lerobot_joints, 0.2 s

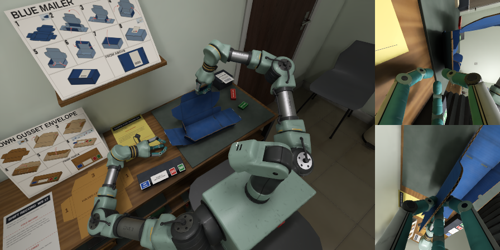R joints 119 35 -101 82 -98 99 24, 580 -171 238, 20 21 -96, -97 15 -17, 0, tips 0 -7 146, 6 5 145, -3 6 145. L joints 56 47 -56 91 -76 74 -65, 509 113 51, -3 -91 -41, 38 -39 84, 20, tips 0 18 146, 16 -9 146, -16 -9 147. Torso joints 286. Base. Camera -42 234 862, 57 -29 -77, -52 -85 -6
{"right_j1.pos": 119.0, "right_j2.pos": 34.8, "right_j3.pos": -100.9, "right_j4.pos": 81.7, "right_j5.pos": -97.7, "right_j6.pos": 98.8, "right_j7.pos": 24.0, "right_grip.pos": 0, "right_thumb_x.pos": 0.0, "right_thumb_y.pos": -7.3, "right_thumb_z.pos": 146.1, "right_index_x.pos": 6.1, "right_index_y.pos": 5.2, "right_index_z.pos": 144.9, "right_middle_x.pos": -3.4, "right_middle_y.pos": 5.7, "right_middle_z.pos": 145.4, "left_j1.pos": 55.8, "left_j2.pos": 47.0, "left_j3.pos": -55.7, "left_j4.pos": 91.3, "left_j5.pos": -75.6, "left_j6.pos": 74.3, "left_j7.pos": -64.9, "left_grip.pos": 14, "left_thumb_x.pos": 0.0, "left_thumb_y.pos": 18.1, "left_thumb_z.pos": 146.3, "left_index_x.pos": 15.5, "left_index_y.pos": -9.0, "left_index_z.pos": 146.3, "left_middle_x.pos": -15.8, "left_middle_y.pos": -9.5, "left_middle_z.pos": 146.7, "t1.pos": 285.6, "forward.pos": 0.0, "left.pos": 0.0, "turn_left.pos": 0.0}

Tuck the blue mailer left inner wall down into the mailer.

{"right_j1.pos": 118.7, "right_j2.pos": 34.7, "right_j3.pos": -100.9, "right_j4.pos": 82.0, "right_j5.pos": -97.7, "right_j6.pos": 98.5, "right_j7.pos": 24.3, "right_grip.pos": 29, "right_thumb_x.pos": 0.0, "right_thumb_y.pos": 23.4, "right_thumb_z.pos": 123.1, "right_index_x.pos": -26.5, "right_index_y.pos": -15.4, "right_index_z.pos": 111.8, "right_middle_x.pos": 28.5, "right_middle_y.pos": -16.6, "right_middle_z.pos": 109.8, "left_j1.pos": 54.5, "left_j2.pos": 43.6, "left_j3.pos": -56.6, "left_j4.pos": 92.9, "left_j5.pos": -77.8, "left_j6.pos": 69.9, "left_j7.pos": -62.0, "left_grip.pos": 14, "left_thumb_x.pos": 0.0, "left_thumb_y.pos": 18.9, "left_thumb_z.pos": 146.5, "left_index_x.pos": 14.8, "left_index_y.pos": -9.0, "left_index_z.pos": 146.0, "left_middle_x.pos": -15.7, "left_middle_y.pos": -9.5, "left_middle_z.pos": 146.7, "t1.pos": 285.0, "forward.pos": 0.0, "left.pos": 0.0, "turn_left.pos": 0.0}
